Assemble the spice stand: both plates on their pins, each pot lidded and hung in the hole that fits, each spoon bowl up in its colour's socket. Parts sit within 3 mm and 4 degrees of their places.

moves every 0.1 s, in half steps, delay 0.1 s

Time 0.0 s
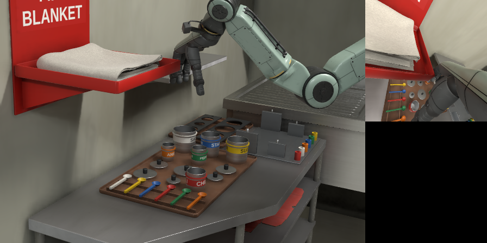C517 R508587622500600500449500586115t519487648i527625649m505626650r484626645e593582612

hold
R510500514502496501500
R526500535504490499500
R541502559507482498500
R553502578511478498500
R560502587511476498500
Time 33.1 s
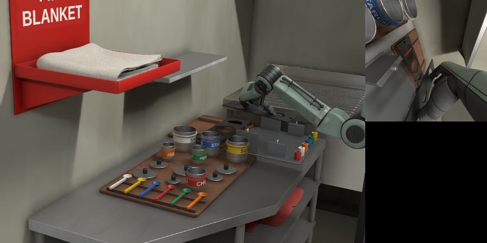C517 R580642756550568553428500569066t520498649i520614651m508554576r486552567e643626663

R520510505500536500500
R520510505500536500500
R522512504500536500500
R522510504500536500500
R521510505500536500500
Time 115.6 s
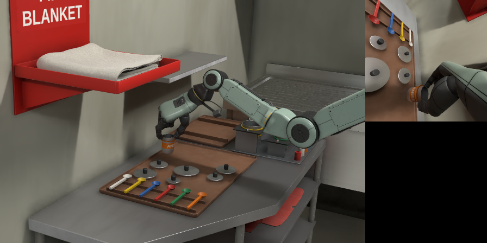C517 R494653704483588544406499466022t520527648i520584649m508553577r486551569e600624647

R520468492
R533448484
R545432480
R555424481
R562424486
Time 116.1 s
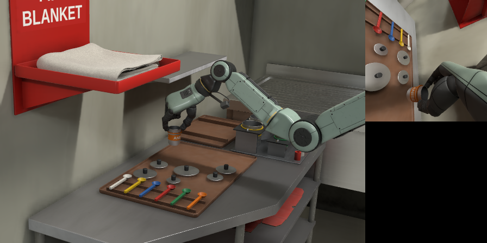C517 R503640701482588544406498466022t519527648i520584649m508554576r486551568e603628647

R572440500
R583462523
R588480540
R589494548
R588500552
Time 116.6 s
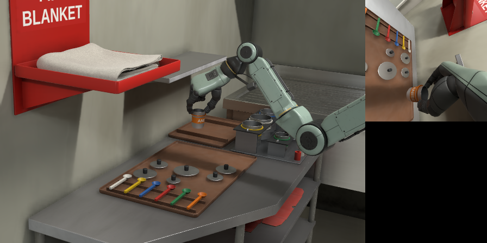C517 R524628705482588544406498466022t519527648i520584649m508554576r486551568e612632652

R587502554
R587502554
R588502552498502499500
R588502552
R587502554
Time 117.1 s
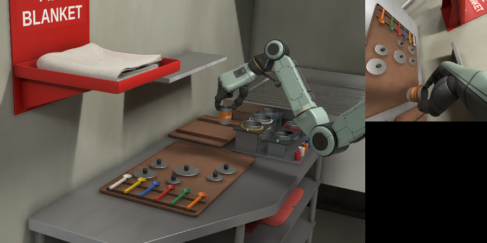C517 R549628720482588544406498466022t519527648i520584649m508554576r486551568e625635660

R585502553
R586502552
R588502552
R586500552
R586500552
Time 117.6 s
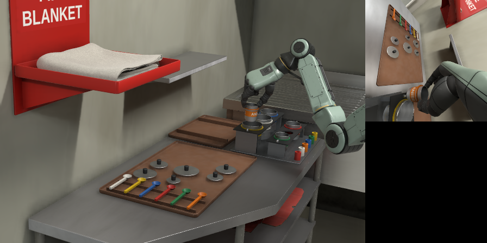C517 R573629735482588544406498466022t519527648i520584649m508554576r486551568e638634668

R586500552
R586508552
R584520551
R577536546
R566552540
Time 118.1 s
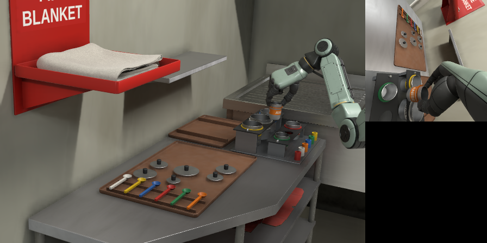C517 R597632749482588543406498466022t519527648i520584649m508554576r486551568e651633674

R553558531
R535548521
R521530512
hold
hold
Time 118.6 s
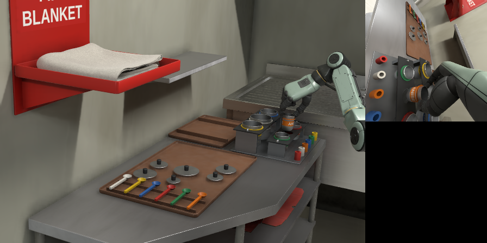C517 R608644756482588543406498466022t519527648i520584649m508554576r486551568e656635673

hold
R500500500
R499504502502500501500
R499510502
R500514500
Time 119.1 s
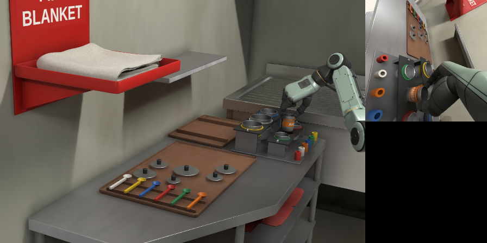C517 R607644756482588544406498466022t519527648i520584649m508554576r486551568e656636672

R500514500
R500516500
R500524500
R500532500
R500542500
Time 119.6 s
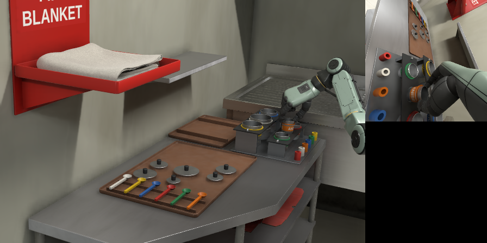C517 R607650756483588544406498466022t519527648i520584649m508554576r486551568e657638670

R500540500
R501526498
R503512499
hold
R500502500
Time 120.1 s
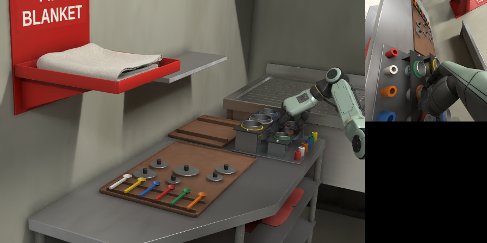C517 R608658756482588544406498466022t519527648i520584649m508554576r486551568e657640668

hold
hold
Rt501505499i501495499
Rt501500500i500499500
Rt500499500i500501500
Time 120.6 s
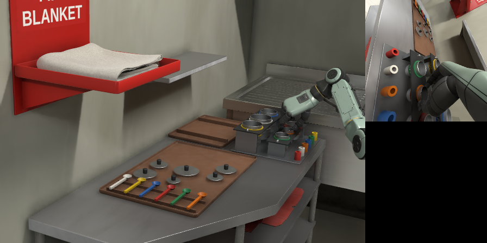C517 R608658756483588544406498466023t519527648i520585649m508554576r486551568e657640668

hold
Rt500499500i500501500
Rt500498500i500501500
Rt500496500i500503500
Rt501495500
hold
Rt501497500
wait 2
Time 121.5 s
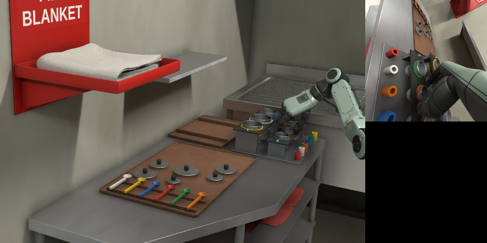C517 R608658756483588544406498466030t518521649i520589650m508554576r486551568e657640668

Rt501499501i500499500
Rt502499501
hold
R498488499t502503500i500498500m500499513r500497512
R497464497t501506500i500495500
R489436490t500510500i501492501
R474418478t499505500i500496500
R455422465501500503500t499504500i500496500
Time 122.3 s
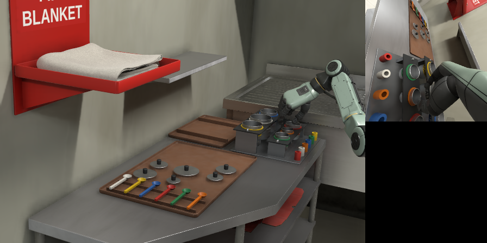C517 R605645754482588545406498466019t520529649i520582650m508552589r486548579e655637670

R437444450503500503500t500504500i500497500
R426474440503500503500t500503499i500495499
R421502436503500503500t500501500i500499500
R422518434503500503500t500501500i500499500
R422522434503500503500t500504499i500496499m500500499r500501499
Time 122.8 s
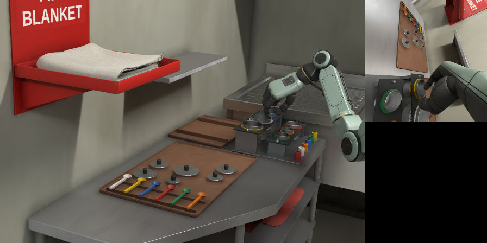C517 R585639737481586548406497467015t519532649i520579650m508553589r486548579e646642662

R420520433504500506500t500501500i500500501m500500501r500501500
R420520433504500506500i500501500
R422522434505500504500r500500501
R422520434505498504500
R422520434504498506500
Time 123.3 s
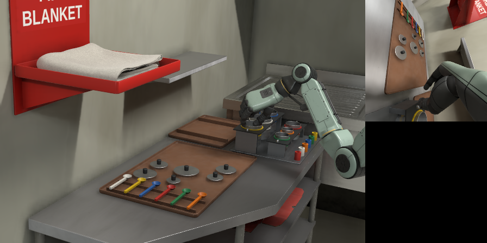C517 R562645719478583551406495467014t519533649i521579650m508553590r486549580e638649647

R422520434502500505500
R422520434505500504500
R420522433505500504500
R420520433504500506500
R422520434504498506500
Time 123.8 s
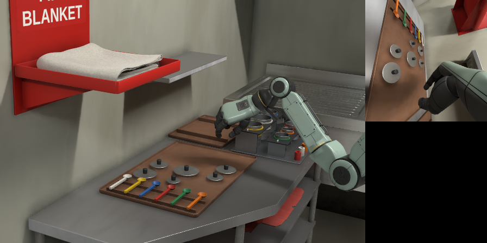C517 R539651700475580555406493467014t519533649i521579650m508553590r486549580e632653635

R422522434505498504500
R420520433505500504500
R422526434504500506500
R427536438
R440540449503500503500
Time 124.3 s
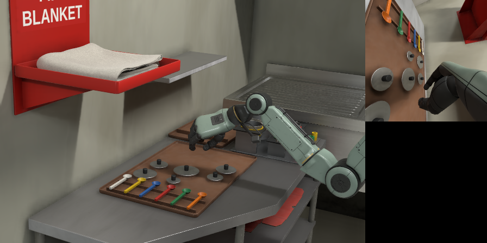C517 R517658682473577557406492467014t519533649i521579650m508553590r486549580e626653625

R457536466
R475528481
R492514493499498502500
hold
hold
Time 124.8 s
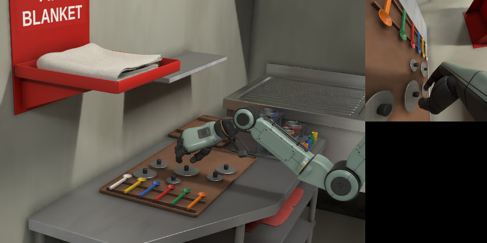C517 R511664677472576558406491466014t519533649i521579650m508553590r486549580e625653622

hold
R501512503
R501526504
R501526504
R502520501
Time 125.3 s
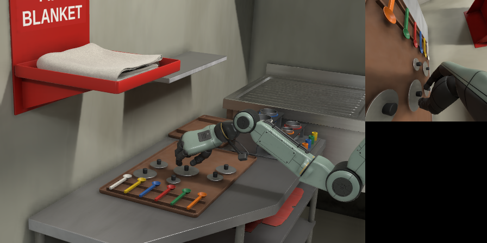C517 R511668678472576558406491466014t519533649i521579650m508553590r486549580e627654622

R500510500
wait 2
Rt501502500i500499500
Rt500505500i500496500
hold
Rt500504500i500496500
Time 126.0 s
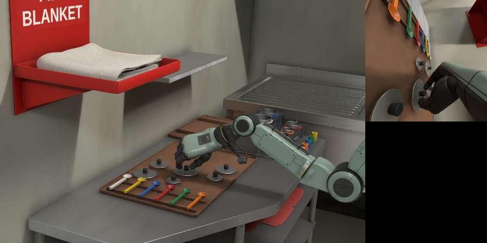C517 R511669678471576558406491466010t519536649i521577650m508553590r486549580e627654622

Rt500504500i500496500
Rt500504500i500496500
Rt500504500i500496500
Rt500499500i500496500
Rt500503499i500497499m500500499
Rt501507498i501494498m500500496r500500497
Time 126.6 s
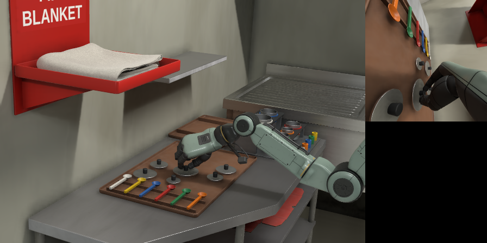C517 R511669678471576558406491466004t519539649i521572651m508553590r486549580e627654622

R500498500t501511497i501492497r500500496
R500486500m500500496
R500472500t501510497i501491497m500500496r500500497
R500464500m500500496r500500497
R502464501m500500496r500500497
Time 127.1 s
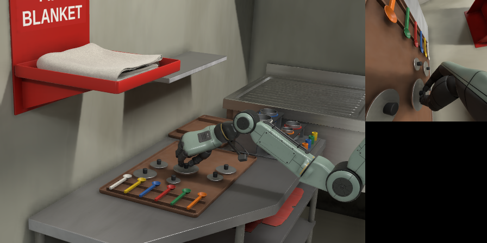C517 R511665678471576558406490466001t520541648i521571650m508553584r486549575e626653623

R500478500m500500496r500501497
R500492500m500500496r500501497
hold
Rm500500497r500501497
R502496501
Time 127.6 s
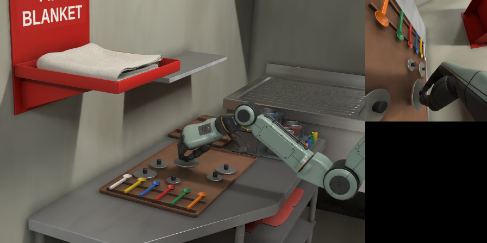C517 R511661678471576558406491466001t520541648i521571650m508553579r486550571e625653623

R507478509m500501497r500501497
R515454518
R523432530
R531420539
R543428553
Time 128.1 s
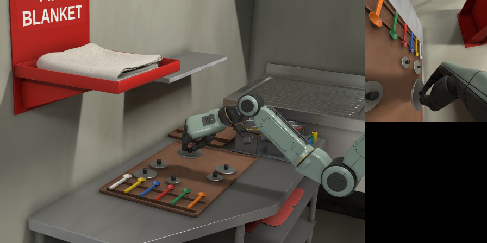C517 R515650683471576558406490466002t520541648i521571650m508554576r486551567e622650628

R551446567
R558468576
R562488581500502500500
R564498582
R564500582500500500500
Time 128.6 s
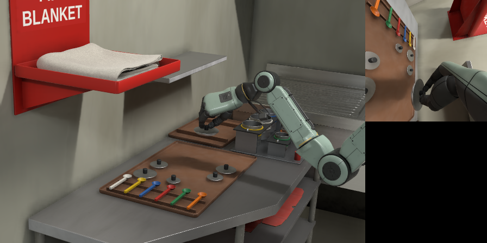C517 R530639703471576558406490467002t520541648i521571650m508554575r486551567e626648639

R564498582
R564498582
R564500582
R565500580
R563500580
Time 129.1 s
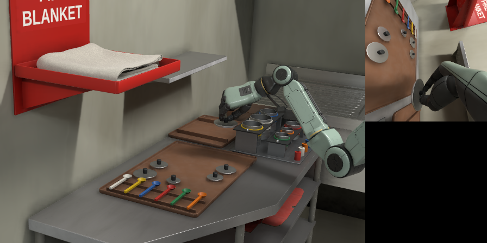C517 R549639726471576558406490466002t520541648i521571650m508554575r486551567e634645651

R562500581
R564500582
R564498582
R565498580
R565500580
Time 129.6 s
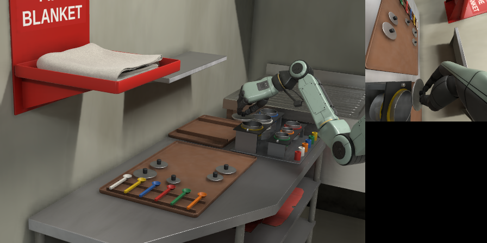C517 R566639749471576558406490466002t520541648i521571650m508554575r486551567e641639664

R563502580
R560504576
R547512559
R533516539
R517510519502502501500
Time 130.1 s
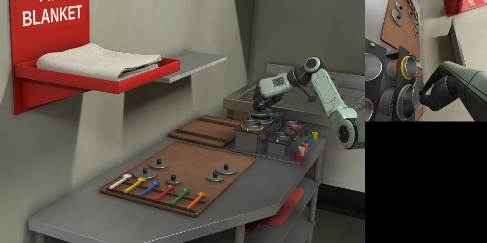C517 R582642768471576558406490466002t520541648i521571650m508554575r486551567e648632674

hold
hold
hold
R500500500
R500504500
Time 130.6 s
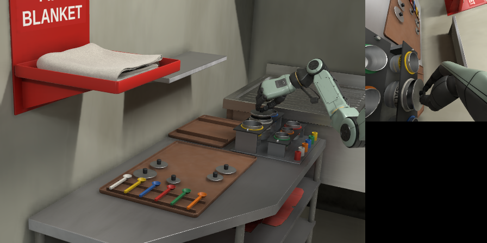C517 R583642770471576559406490467002t520541648i521571650m508554575r486551567e648632674

R499508502498500499500
R499512502
R500512500
R501514498
R500512500
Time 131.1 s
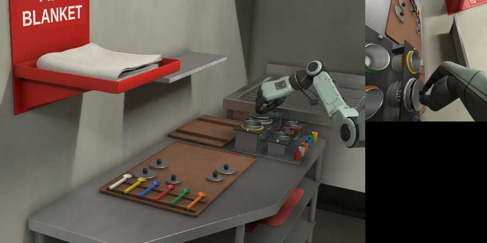C517 R583645770471576558406490467002t520541648i521571650m508554575r486551567e648633673

R500510500
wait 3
Rt501505499i501495499
Rt501500500i500499500
Rt500499500i500501500
Rt500499500
Rt500499500i500501500
Rt501499500i500501500
